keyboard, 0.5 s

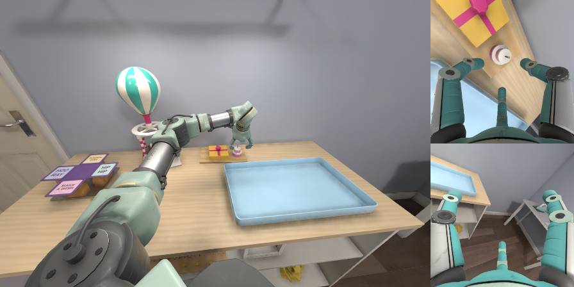R 531 214 -143, 41 13 90, 91 -2 -41, 142, tips 0 -82 147, 71 41 147, -71 41 147. L 128 396 656, 5 87 49, -3 -48 87, 72, tips 0 44 147, 38 -22 147, -38 -22 147. Base. Head 43 31. Camera 513, 0 52 86, 100 0 0

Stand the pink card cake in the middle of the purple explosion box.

L> d6 f6 w15 k3 q13 j2
